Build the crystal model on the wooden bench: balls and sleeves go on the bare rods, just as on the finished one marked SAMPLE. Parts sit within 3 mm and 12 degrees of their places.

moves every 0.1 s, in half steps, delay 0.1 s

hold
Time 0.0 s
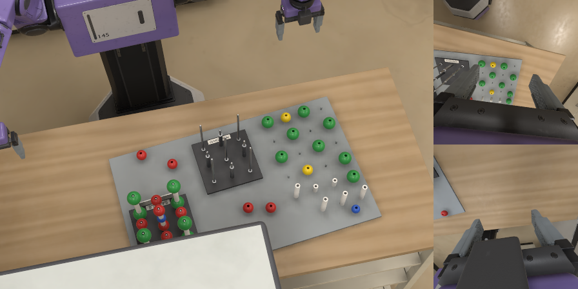C563 R343865430500600500403500477094e355805513 L536861520500600500597500523094e456803546

Le505496510
Le510488525
Le515482538
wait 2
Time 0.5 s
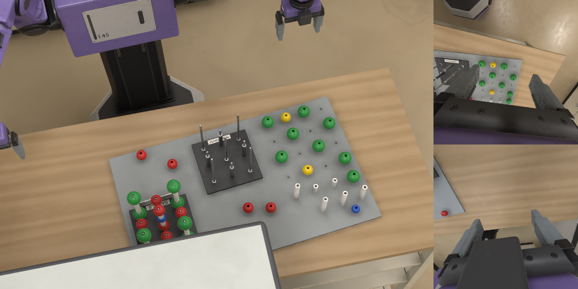C563 R343865430500600500403500477094e355805513 L536861520500600500597500523094e457801549

hold
hold
hold
B503500493
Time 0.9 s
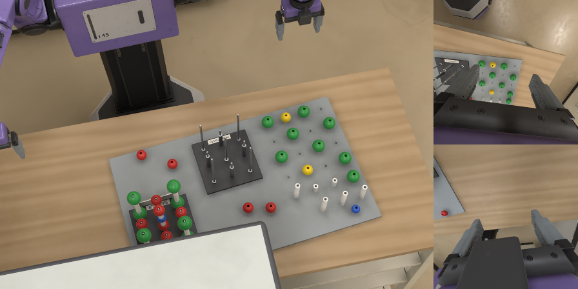C563 R343865430500600500403500477094e355805513 L536861520500600500597500523094e458800551

B510500478
R497500500 B517499463
L497500492 B519499459
B514500470
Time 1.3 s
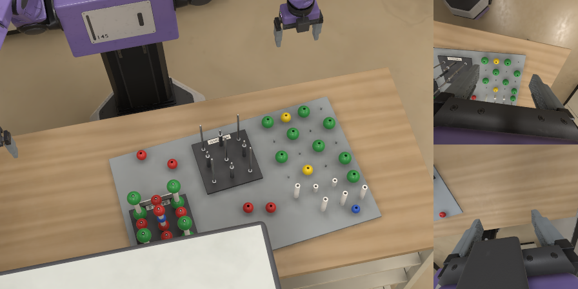C563 R337864430500600500402500482094e352805512 L534861511500600499598500518094e457800545

hold
R504494508 L504498511
hold
hold
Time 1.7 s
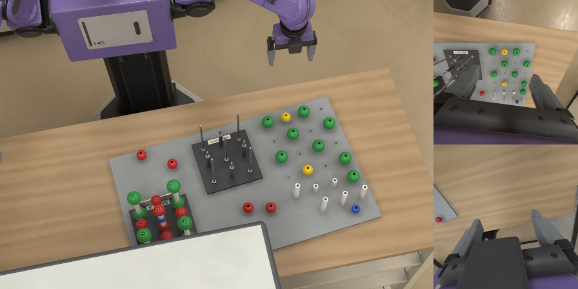C563 R329865430500600500401500487094e349805511 L530861499500600500599500512094e456800538

R499504494
hold
hold
hold
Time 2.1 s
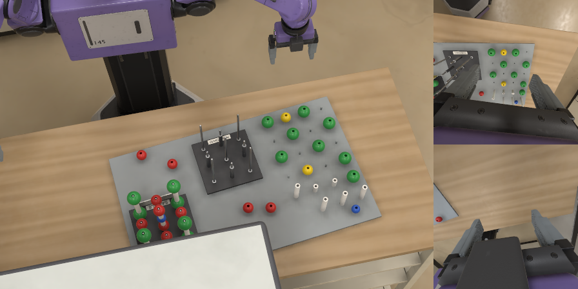C563 R329865429500600500401500487094e349805511 L530861499500600500599500512094e456800538

hold
hold
L498500499
hold
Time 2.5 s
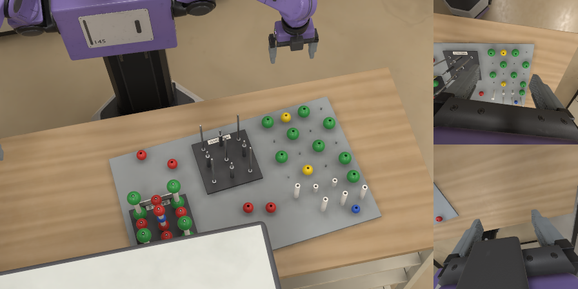C563 R329865430500600500401500487094e349805511 L531861500500600500599500512094e456800538

hold
hold
L500502497
L498510486497502500500
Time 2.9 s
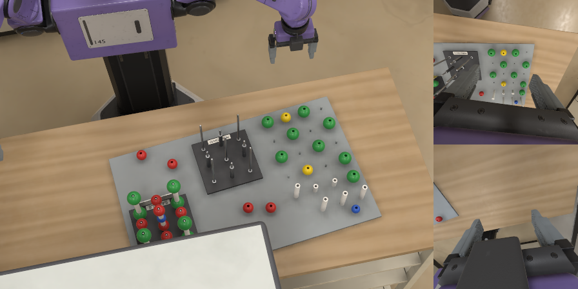C563 R329865430500600500401500487094e349805511 L531861500500600500599500512094e456800538

L497522470493504502500
L494538451489506505500e524498498
L489552430484508508500e534496498
L480566409480510510500e544496498
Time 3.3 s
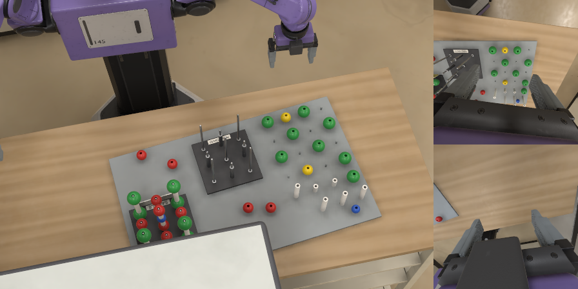C563 R329865430500600500401500487094e349805511 L530863497499600497599501511094e457800538

L470576389473510513500e551498498
L454582370468512514500e560500497
L436584354463510517500e567502497
L417582342456510520500e573504499
